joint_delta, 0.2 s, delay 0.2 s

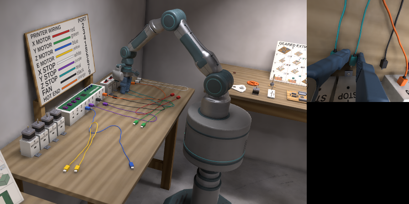R joints 14 42 94 13 45 -14, 614 -102 852, 3 16 -99, 16 97 16, 22. Torso joints 143. Base. Camera -139 1629 1701, 27 -86 -43, -94 -34 7

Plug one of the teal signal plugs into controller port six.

R503502498500501498485 B500500500
